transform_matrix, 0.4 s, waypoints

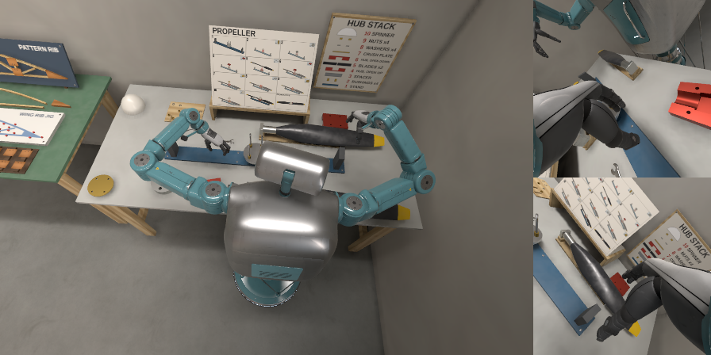R 452 -293 355, 0 0 -100, 97 26 0, 96, tips 15 -12 123, 21 106 124, 4 106 125. L 406 316 170, 0 0 -100, 20 98 0, 59, tips 15 -11 125, 21 -85 125, 5 -86 125. Base. Camera -271 63 1199, 47 0 -88, 8 -100 4
right matrix: -0.257 0.966 -0.001 0.452 0.966 0.257 0.004 -0.293 0.004 0.000 -1.000 0.355; gripper: 0.096; thumb: 0.015 -0.012 0.123; index: 0.021 0.106 0.124; middle: 0.004 0.106 0.125
left matrix: -0.979 0.202 -0.005 0.406 0.202 0.979 -0.003 0.316 0.004 -0.004 -1.000 0.170; gripper: 0.059; thumb: 0.015 -0.011 0.125; index: 0.021 -0.085 0.125; middle: 0.005 -0.086 0.125
base: 0.000 0.000 0.000

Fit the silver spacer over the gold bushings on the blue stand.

right matrix: -0.257 0.966 -0.002 0.452 0.966 0.257 0.003 -0.293 0.003 -0.001 -1.000 0.355
left matrix: -0.965 -0.264 -0.003 0.373 -0.264 0.965 -0.004 0.445 0.004 -0.003 -1.000 0.120; gripper: 0.063; thumb: 0.015 -0.008 0.125; index: 0.021 -0.086 0.125
